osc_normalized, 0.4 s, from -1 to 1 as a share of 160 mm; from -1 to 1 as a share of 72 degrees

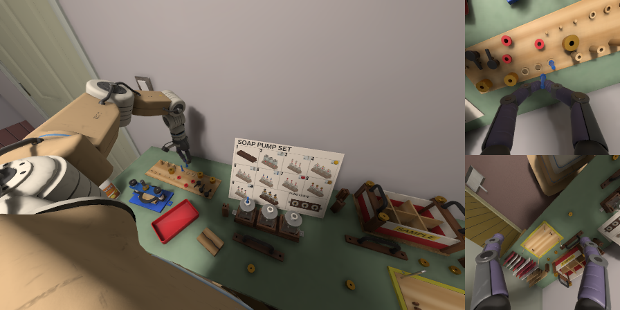R 282 -314 356, 0 0 -100, 50 87 0, 126, tips 0 -74 146, 0 74 147. L 387 574 81, 1 0 -100, 2 100 0, 1, tips 0 10 145, 0 -8 146. Base. Head 38 42. Camera 90 52 622, 59 45 -67, 61 -79 0

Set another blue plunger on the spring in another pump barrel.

[0.000, 0.000, 0.000, 0.000, 0.000, 0.000, -1.00, 0.000, 0.000, 0.000, 0.000, 0.000, 0.000, -0.001, -0.343, 0.378, -0.005, 0.000, -0.149, 1.00, 0.000, 0.000, 0.000, 0.000, 0.000, 0.000, 0.000, 0.000, 0.000, 0.000, 0.000]
